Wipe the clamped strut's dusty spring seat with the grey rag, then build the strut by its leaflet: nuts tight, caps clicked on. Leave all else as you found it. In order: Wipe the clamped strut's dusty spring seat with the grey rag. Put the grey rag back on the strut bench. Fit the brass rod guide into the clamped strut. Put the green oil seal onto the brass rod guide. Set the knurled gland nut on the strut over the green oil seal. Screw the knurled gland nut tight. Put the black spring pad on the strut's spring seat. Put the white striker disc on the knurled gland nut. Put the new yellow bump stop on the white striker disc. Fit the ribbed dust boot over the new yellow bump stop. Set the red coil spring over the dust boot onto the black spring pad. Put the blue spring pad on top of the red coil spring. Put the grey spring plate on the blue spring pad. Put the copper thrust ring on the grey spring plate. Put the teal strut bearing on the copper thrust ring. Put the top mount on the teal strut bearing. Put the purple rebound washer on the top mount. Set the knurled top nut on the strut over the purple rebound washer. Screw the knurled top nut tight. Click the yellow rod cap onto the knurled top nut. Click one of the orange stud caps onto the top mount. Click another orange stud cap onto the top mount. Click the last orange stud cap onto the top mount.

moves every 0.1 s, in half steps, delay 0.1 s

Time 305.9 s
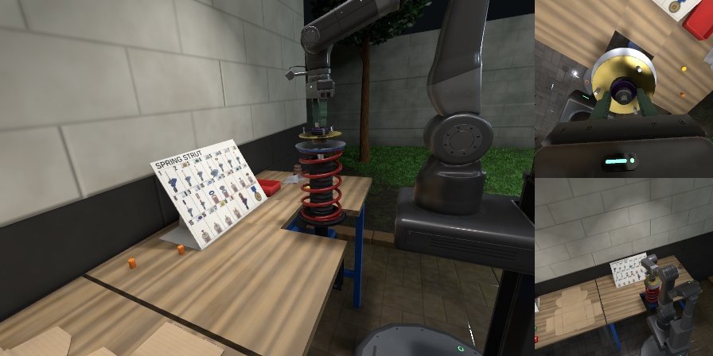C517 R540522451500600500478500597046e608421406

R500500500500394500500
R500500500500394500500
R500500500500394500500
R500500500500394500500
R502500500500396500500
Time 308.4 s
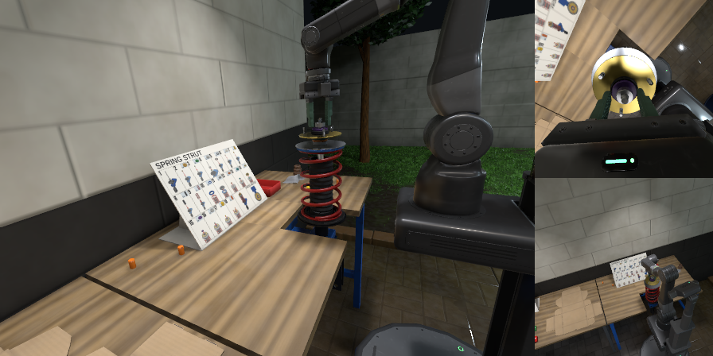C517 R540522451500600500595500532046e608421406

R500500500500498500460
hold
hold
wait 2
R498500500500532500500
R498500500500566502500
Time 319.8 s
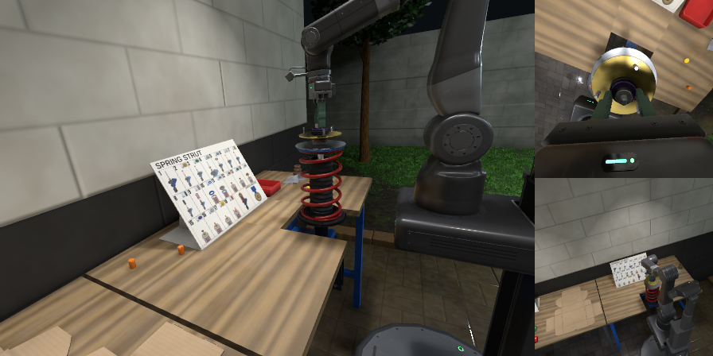C517 R540523452500600499500501600046e608421406

hold
hold
hold
R502474500
R501446504500498500492
R501436518500490500500
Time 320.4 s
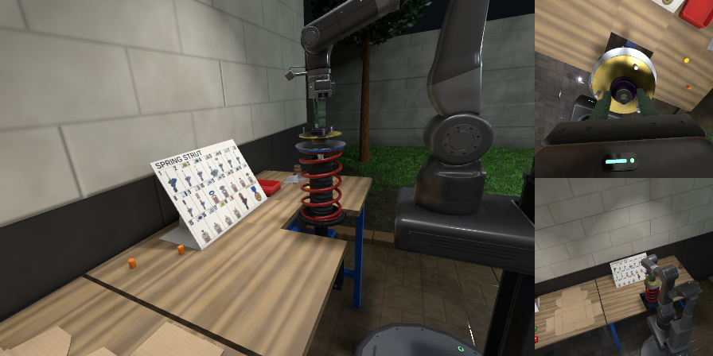C517 R540519452500600499500501600046e610421405

R504444534500482500500
R505462548500476500500
R504486556500472500500
R505522570500468500500
R505550580502464500500
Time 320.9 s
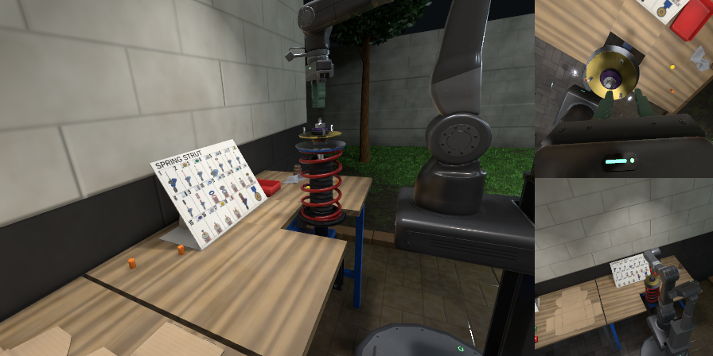C517 R541509461500600499482501598038e609421406

R507568582502464500500
R507578580500464500500
R506584578500466500500
R504588575502470500500
R503590573502472500500
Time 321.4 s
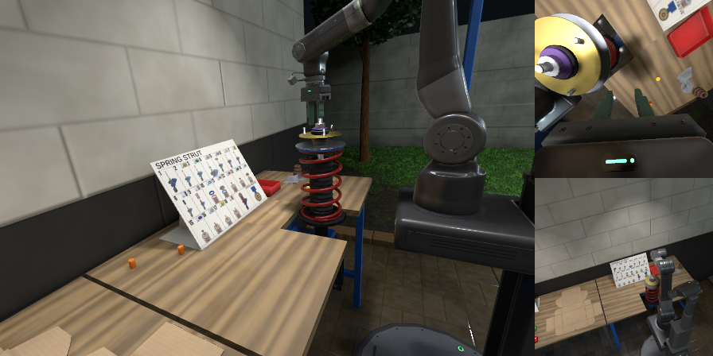C517 R542527483500600499451501587038e593424420

R501592571502472500500
R501594571502472500500
R498594569502472502500
R498596567500474502500
R498596567500476500500
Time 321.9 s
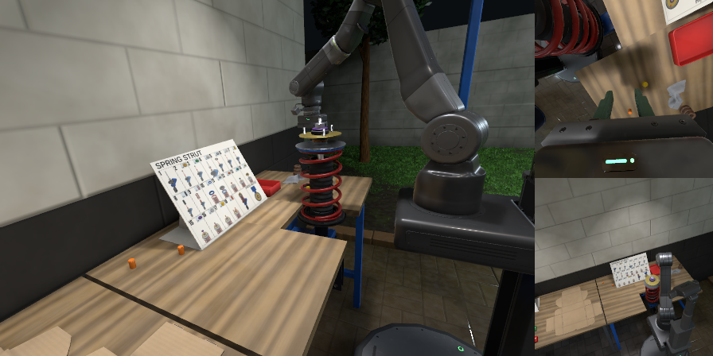C517 R542555505500600499428501569038e574437447

R498596567502476500500
R496596566502476502500
R497590560502478502500
R498580553502482500500
R497560539502486500500
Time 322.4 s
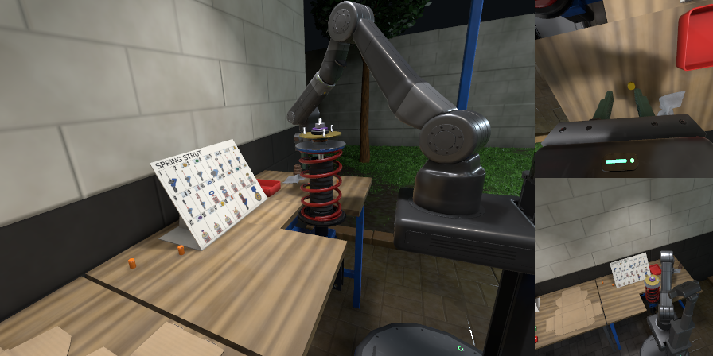C517 R541579522500600499416500554038e566452464

R498540525500490500500
R500518510
R500504502
R500498498502500502500
hold
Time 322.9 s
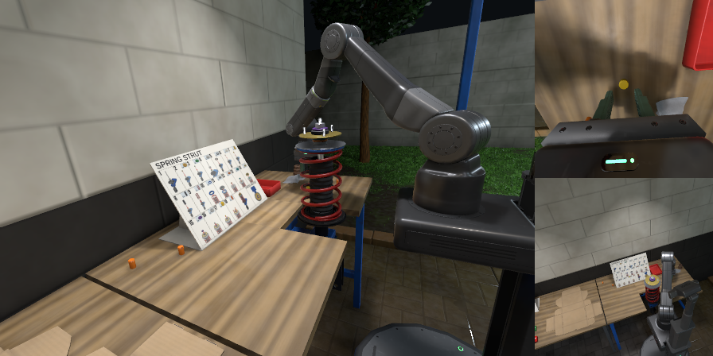C517 R541589529501600499412501547038e562461472

hold
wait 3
R501496496
hold
hold
hold
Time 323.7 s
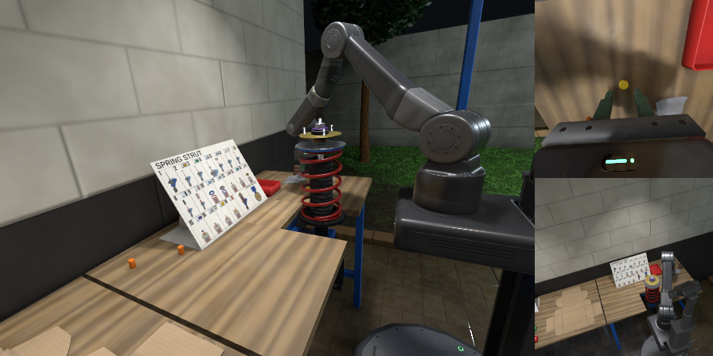C517 R541589528500600500412500547038e563460471

R502520498
R502540498
R502550498
R501546496
R501536496
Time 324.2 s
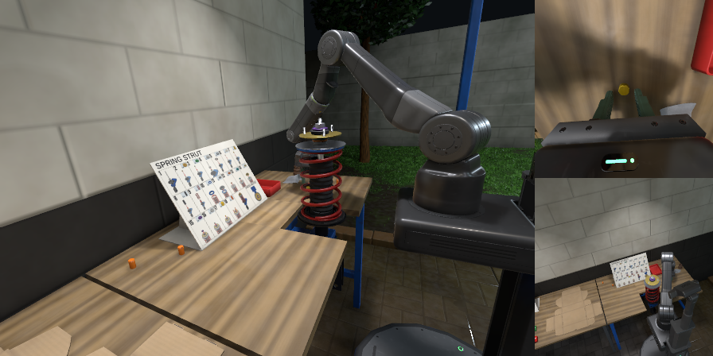C517 R541598528500600500412500547038e561465474

R500526498
R500514498
R502504498
hold
R502498498500500500462
hold
